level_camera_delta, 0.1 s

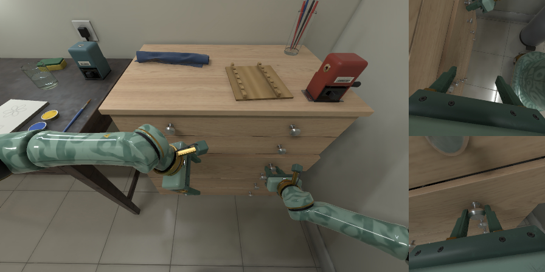R 290 593 308, 2 53 85, 100 -1 -1, 34. L -25 423 200, 42 89 16, -1 18 -98, 85. Base. Head 0 50. Camera 1108, 0 77 64, 100 0 0

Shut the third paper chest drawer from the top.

R499501507500500500490 L500500500 B500500500
